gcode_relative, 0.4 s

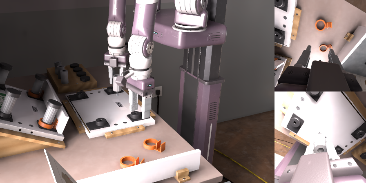R 307 44 145, 0 -2 -100, 76 -66 1, 35. L 351 370 166, 0 0 -100, -21 98 0, 56. Base. Camera 772 1274 671, -38 -83 -40, -91 41 1

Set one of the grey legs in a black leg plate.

T1 G91 G1 X-23.1 Y84.4 Z-7.8 A0.0 B0.3 C5.6 S25.0
T2 G91 G1 X-0.1 Y0.3 Z-0.1
